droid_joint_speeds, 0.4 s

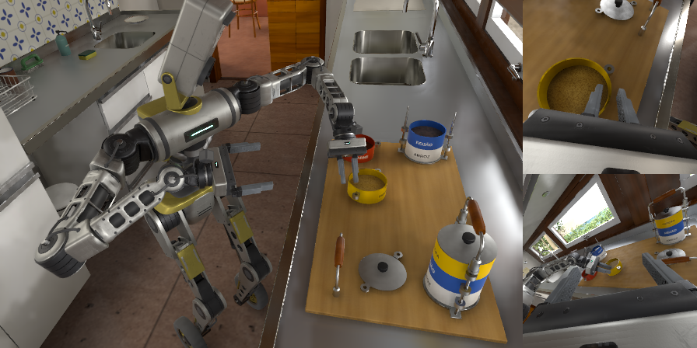R joints 65 57 -52 138 64 -31 -135, 389 -22 262, 46 88 -11, 83 -47 -30, 110. L joints 86 90 -93 124 -86 40 -11, 430 282 66, 53 -46 -71, -65 -76 0, 26. Torso joints 405. Base. Camera 958 -491 791, -62 51 -60, 67 73 -7

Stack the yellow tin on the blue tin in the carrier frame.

[0.00, 0.00, 0.00, 0.00, 0.00, 0.00, 0.00, 0.00, -0.02, -0.02, -0.01, -0.01, -0.03, -0.02, 0.02, 0.76, 0.000, 0.000, 0.000, 0.000]
